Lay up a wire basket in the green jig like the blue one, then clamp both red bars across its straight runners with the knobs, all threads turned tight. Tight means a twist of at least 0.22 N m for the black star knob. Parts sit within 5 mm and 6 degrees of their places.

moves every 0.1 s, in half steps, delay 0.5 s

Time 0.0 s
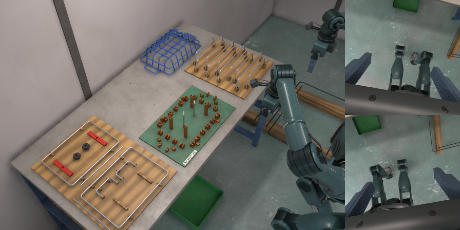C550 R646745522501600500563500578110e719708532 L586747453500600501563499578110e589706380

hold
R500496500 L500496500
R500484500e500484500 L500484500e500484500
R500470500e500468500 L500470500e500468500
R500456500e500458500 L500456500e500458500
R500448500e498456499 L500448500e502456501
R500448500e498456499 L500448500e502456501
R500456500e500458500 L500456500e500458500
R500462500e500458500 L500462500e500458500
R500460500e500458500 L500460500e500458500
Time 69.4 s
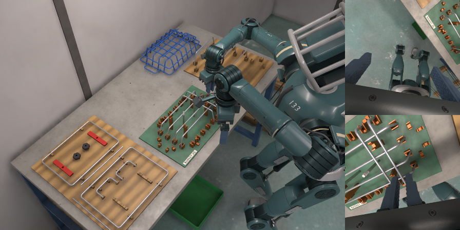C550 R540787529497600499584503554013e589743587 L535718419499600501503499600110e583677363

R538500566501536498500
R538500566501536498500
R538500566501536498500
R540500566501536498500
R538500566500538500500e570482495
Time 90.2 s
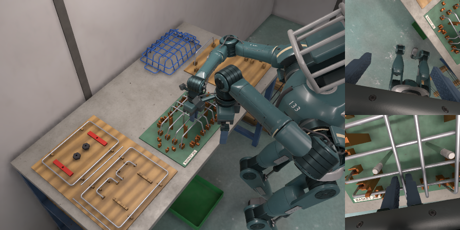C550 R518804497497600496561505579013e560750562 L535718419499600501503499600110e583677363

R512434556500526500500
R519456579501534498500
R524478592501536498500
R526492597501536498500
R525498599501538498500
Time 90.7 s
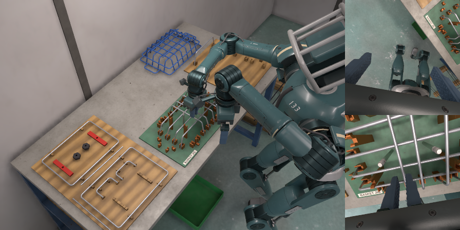C550 R518795499497600497563505578013e560747563 L535718419499600501503499600110e583677363

R525500601501538498500
R525500599501538498500
R524500598501538498500
R524500598501538498500
R525500599501536498500
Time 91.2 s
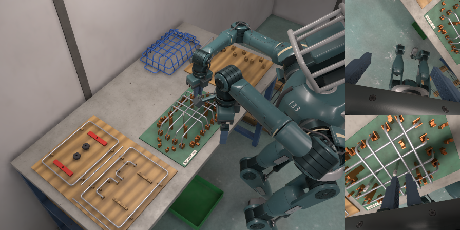C550 R524786521497600498584504554013e573742577 L535718419499600501503499600110e583677363

R525500599501536498500
R524500598500538500500
R524500598500538500500
R526500597501538498500
R525500599501538498500
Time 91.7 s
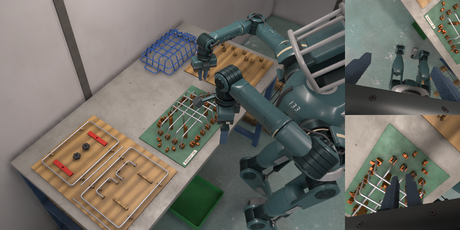C550 R531786548498600499598502522013e592740589 L535718419499600501503499600110e583677363

R524500598501538498500
R524500598501536498500
R524502598501536498500
R524506597500538500500
R525514595500538500500
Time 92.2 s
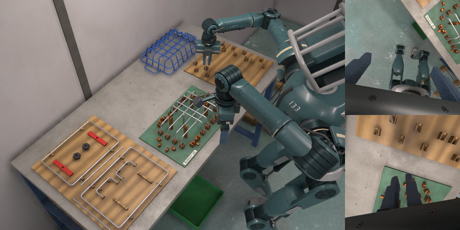C550 R538786575499600500599501486013e610737593 L535718419499600501503499600110e583677363

R520522582500532500500
R514532557501522498500
R508530532503512499500
hold
R501504503
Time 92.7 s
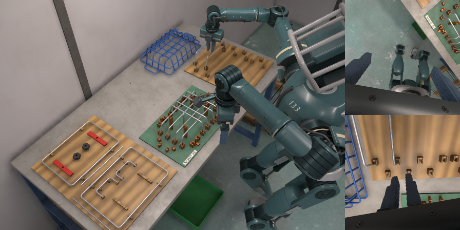C550 R545788604500600500587500450013e619734594 L535718419499600501503499600110e583677363

hold
hold
R501500498500500500508
hold
hold
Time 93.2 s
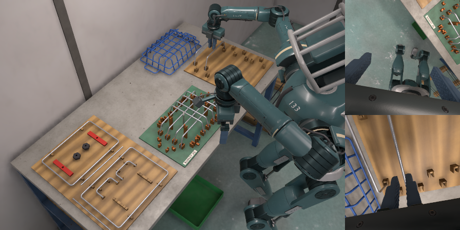C550 R547793612500600501581500441013e620734594 L535718419499600501503499600110e583677363

hold
R498508499
R498520499
R500530500498500499500
R500532500
R500528500
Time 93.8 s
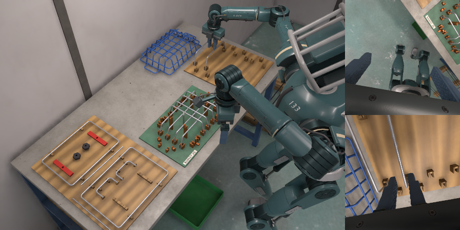C550 R547793612500600501581500441021e620734594 L535718419499600501503499600110e583677363

R501524498
R500520500
R500518500
R500512500
hold
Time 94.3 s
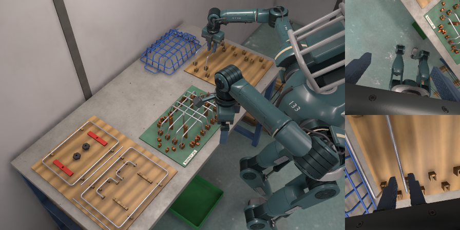C550 R547799612501600500581499441021e619735594 L535718419499600501503499600110e583677363

hold
hold
R500500500499500502479
hold
R500500500500500500500
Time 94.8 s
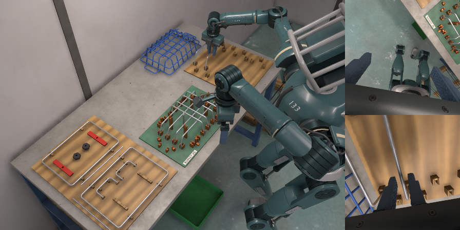C550 R547804612501600500581499441021e619736594 L535718419499600501503499600110e583677363

hold
hold
hold
R500490500
R500474500
R500452500
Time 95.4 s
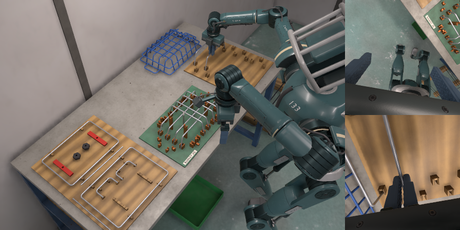C550 R547804611500600500581500441005e619735594 L535718419499600501503499600110e583677363

R500430500
R502414501
R500404500
R497404488500494500500
R490412463500482500500
R482434437502472501500
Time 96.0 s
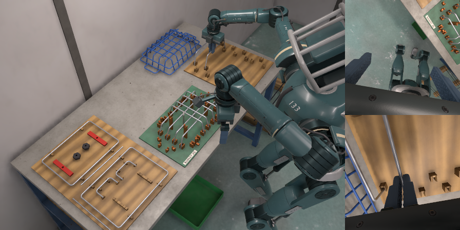C550 R547798611500600500581500441005e620735594 L535718419499600501503499600110e583677363

R476460417502468501500
R473482404500466500500e472502498
R471494399500464500500e467500496
R471500399500464500500e462500496 Le499498497
R471500399500466500500e456504495
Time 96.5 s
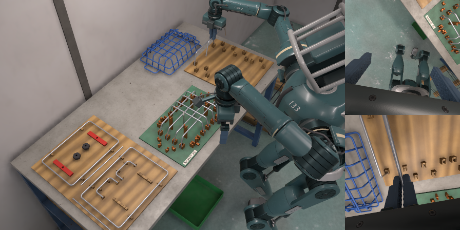C550 R546772606500600500585500448005e618734594 L535718419499600501503499600110e583677363

R470498401499466502500e450506493
R471500399499464502500e445504491
R471500399500464500500
R473500400500466500500
R472500402497466501500
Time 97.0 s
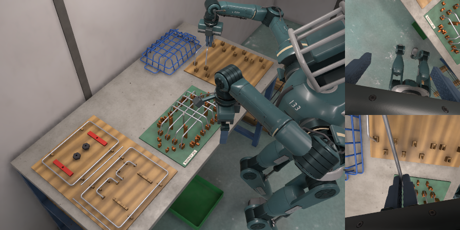C550 R538769581499600501597501478005e608734593 L535718419499600501503499600110e583677363

R470500401497464501500
R471500399499464502500
R471500399499466502500
R471498399499466502500e431486458
R471498399499464502500e431478453
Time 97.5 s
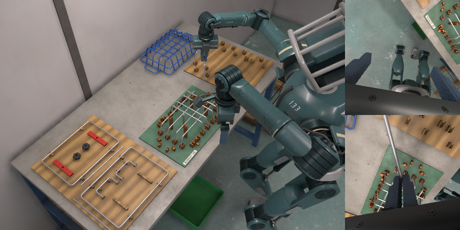C550 R530769554498600501599502510005e592736588 L535718419499600501503499600110e583677363

R472498402499464502500e432486445
R470500401499466502500e435492435
R470504401500466500500
R473508400499466502500
R475522405499466502500
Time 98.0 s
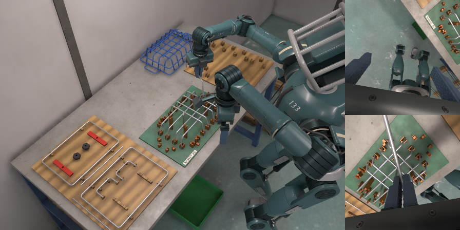C550 R522769527497600499591503542005e573735577 L535718419499600501503499600110e583677363

R477544415499466502500
R481566439499472502500
R490584469
R497584492
R500570500
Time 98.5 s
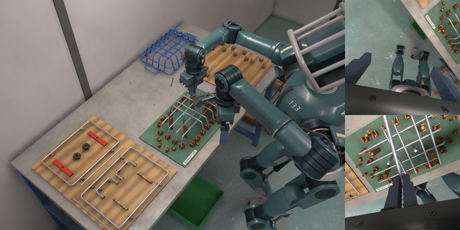C550 R515770500497600497572504569005e556734559 L535718419499600501503499600110e583677363

R500546500
R500520500
hold
hold
hold
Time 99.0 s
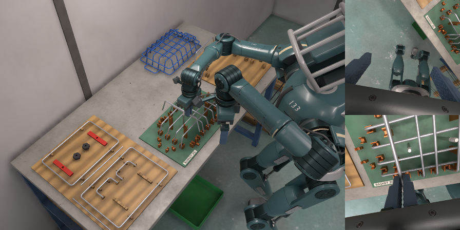C550 R512789489497600497561504579005e553743554 L535718419499600501503499600110e583677363

hold
R502512501
R502524501501500498500
R500528500
R500526500
R502524501
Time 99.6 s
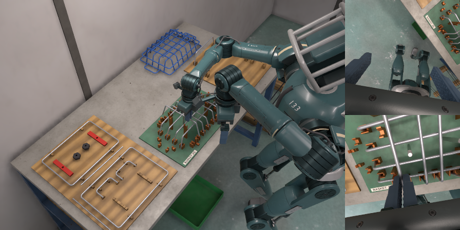C550 R512793489497600496561505579005e554744554 L535718419499600501503499600110e583677363

R499520502
R498516499
R500516500
R500514500
R500510500
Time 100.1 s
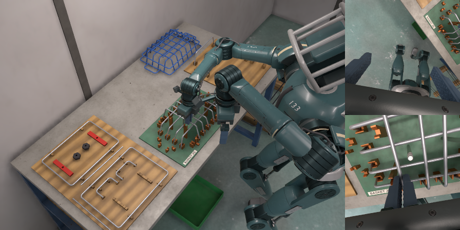C550 R512800489498600497561504579005e554748554 L535718419499600501503499600110e583677363

hold
R500502500
hold
hold
R500502500500500500510
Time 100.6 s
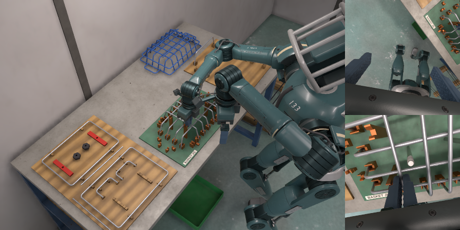C550 R512804489498600497561504579005e554749553 L535718419499600501503499600110e583677363

R500502500500500500508
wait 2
R500486500
R500464500
R501442512500504500500
R506428531501512498500
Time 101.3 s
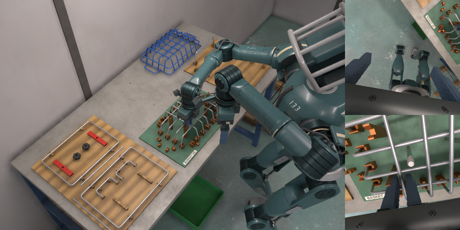C550 R512804489498600497561504579013e554749553 L535718419499600501503499600110e583677363

R512434556501520498500
R516454582500528500500
R517478598500532500500
R519492603501532498500
R521498604501532498500
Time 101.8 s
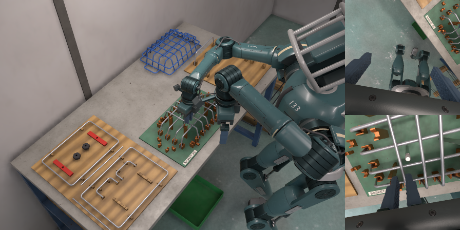C550 R512795491498600497563504578013e554746554 L535718419499600501503499600110e583677363

R519500603501532498500
R518500605501532498500
R521502604501532498500
R519500603503532499500
R519500603503532499500
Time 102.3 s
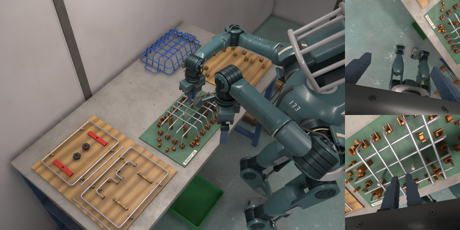C550 R517787517498600498583503556013e568741573 L535718419499600501503499600110e583677363

R519500603501532498500
R519500603500532500500
R518500605500532500500
R520500606501532498500
R521500604501532498500
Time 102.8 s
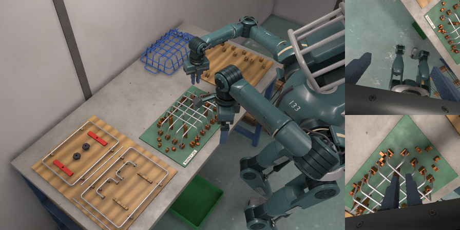C550 R522787545498600500596502529013e586740586 L535718419499600501503499600110e583677363

R519500603500532500500
R519500603500530500500
R519500603501530498500
R519500603501532498500
R519500603502532501500
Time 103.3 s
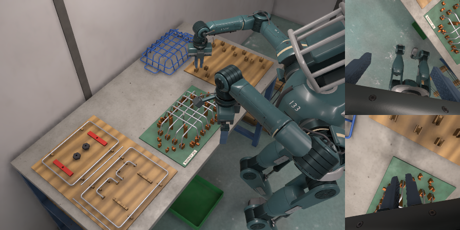C550 R528787573499600500600501499013e601738591 L535718419499600501503499600110e583677363

R519502603502532501500
R519502603501532498500
R518506600501532498500
R517514598500530500500
R515524584500526500500
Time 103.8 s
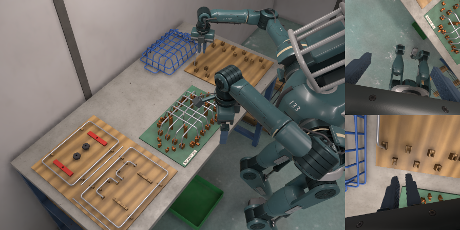C550 R533787601500600500595500470013e608737593 L535718419499600501503499600110e583677363

R509532557502518501500e481502498
R504530530503510499500e488500497
R501514512
hold
hold
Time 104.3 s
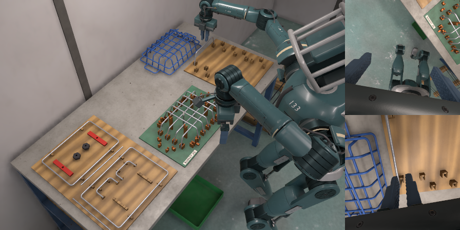C550 R538789625501600499584499446013e606737593 L535718419499600501503499600110e583677363

hold
R500500500500500500508
hold
hold
hold
R498502499
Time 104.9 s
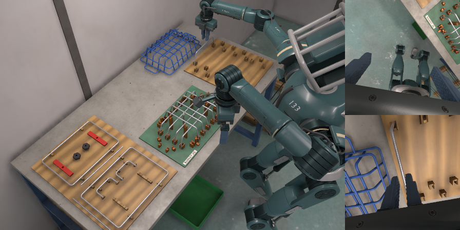C550 R539793631501600500581499441013e603738592 L535718419499600501503499600110e583677363

R498514499
R498528499499500502500
R500532500
R500530500
R500526500
R500522500
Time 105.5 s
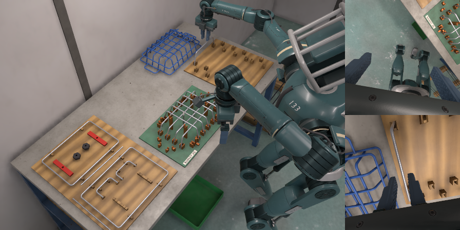C550 R539794631501600500581499441021e603738592 L535718419499600501503499600110e583677363

R500518500
R500514500
R500508500
hold
hold
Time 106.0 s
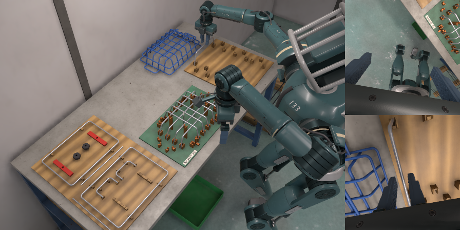C550 R539801631500600500581500441021e603740592 L535718419499600501503499600110e583677363

R500500500500500500479
hold
hold
hold
hold
hold
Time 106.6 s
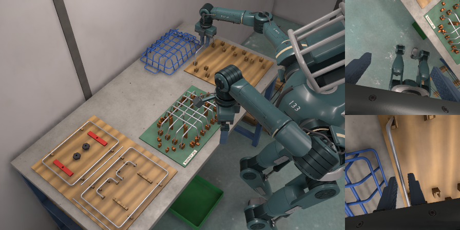C550 R539804631500600500581500441021e602740592 L535718419499600501503499600110e583677363

R500496500
R500482500
R500464500
R500442500
R500422500
R500408500
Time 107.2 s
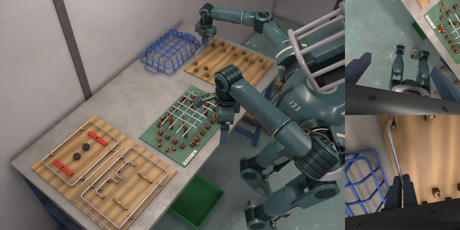C550 R539804631500600500581500441005e602740592 L535718419499600501503499600110e583677363

R500402496500498500500
R494408475500490500500
R485422450500482500500
R478446427500474500500
R474470412500470500500
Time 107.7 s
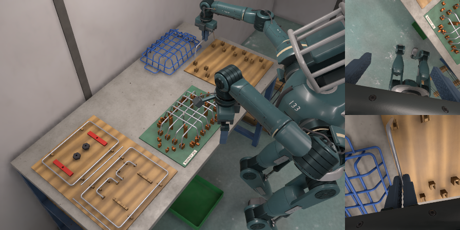C550 R539790631500600500581500441005e603737592 L535718419499600501503499600110e583677363

R472488402500470500500
R473498400500472500500
R471502399500470500500
R471502399499470502500
R469500398497470501500e476496494 Le499500502
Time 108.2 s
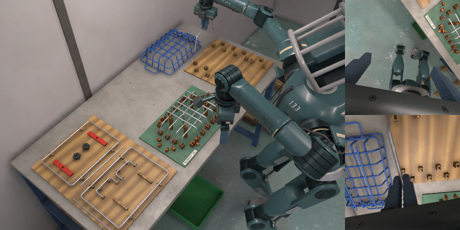C550 R535770619500600501589501454005e603734592 L535718419499600501503499600110e583677363

R471500399497470501500
R470498401499470502500
R470500401500470500500
R471500399500470500500
R471500399499470502500
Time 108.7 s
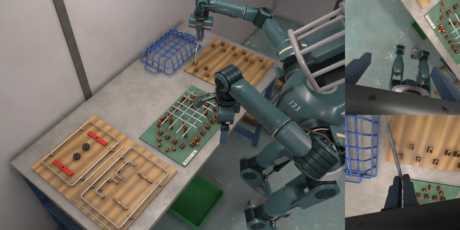C550 R527769592499600501598501480005e600734591 L535718419499600501503499600110e583677363

R470500401499470502500
R470500401499470502500
R471500399500470500500
R473500400500470500500
R472500402499470502500e440494458
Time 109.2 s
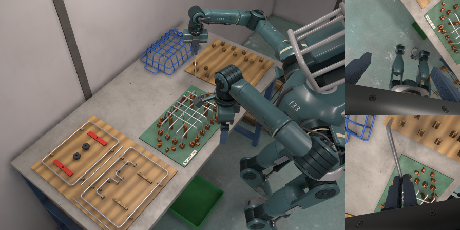C550 R519769565498600500600502508005e588735587 L535718419499600501503499600110e583677363

R470498401497470501500e443494452
R470498401497470501500e440496444
R471500399499470502500e443498441
R471500399499470502500e446496436
R470500401499470502500e450494431
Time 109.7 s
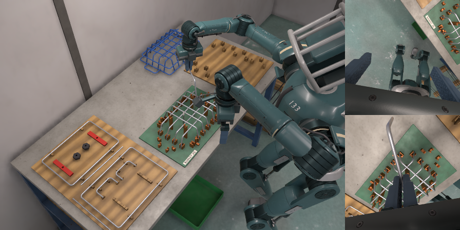C550 R512769538498600500594502535005e572735577 L535718419499600501503499600110e583677363

R472506402499470502500
R472514402499470502500
R474534412499470502500
R479554425500474500500
R486576454500484500500
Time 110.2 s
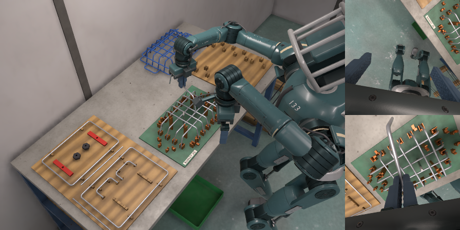C550 R504769511497600497580504560005e557734560 L535718419499600501503499600110e583676363

R493586481
R498578499497500501500
R502560501
R502532501
hold
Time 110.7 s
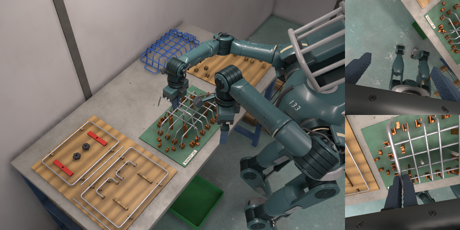C550 R497776489498600497563504578005e549736545 L535718419499600501503499600110e583676363

R499500502
hold
R500502500
R500512500
R502522501
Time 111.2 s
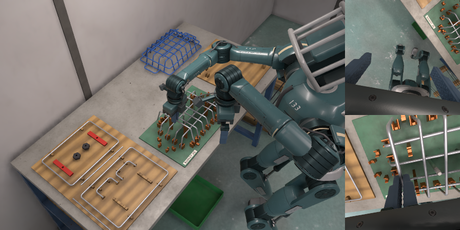C550 R497794487497600496561505579005e549744544 L535718419499600501503499600110e583676363

R502526501
R500524500502500501500
R500522500
R500520500
R499518502
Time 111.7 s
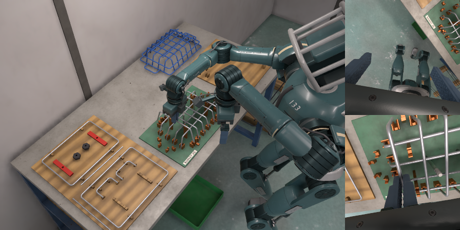C550 R497796487497600496561505579005e549745544 L535718419499600501503499600110e583676363

R500514500
R500512500
R500510500
R500506500
hold
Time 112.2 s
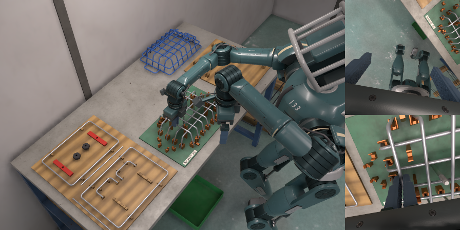C550 R497802487497600496561505579005e550748544 L535718419499600501503499600110e583676363

hold
R500500500500500500510
R500500500500500500508
hold
hold
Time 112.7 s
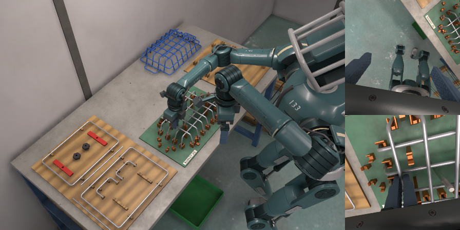C550 R497804487497600496561505579005e550749544 L535718419499600501503499600110e583676363

R500490500
R500470500
R500444500
R500424500
R500422500
R500434500
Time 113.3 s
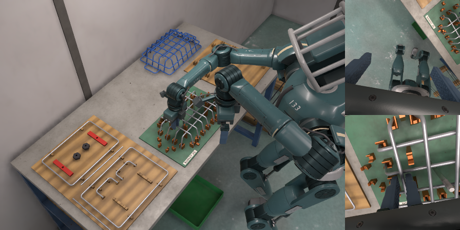C550 R497804487497600496561505579013e550748544 L535718419499600501503499600110e583676363

R500456500
hold
R500498500
hold
hold
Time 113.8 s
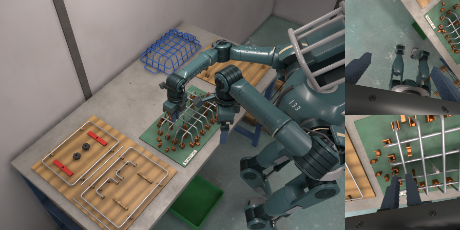C550 R497788487497600496561505579013e549740544 L535718419499600501503499600110e583676363

B500501499
B501503497
B502507493
B504511489
B506515485
B507519482
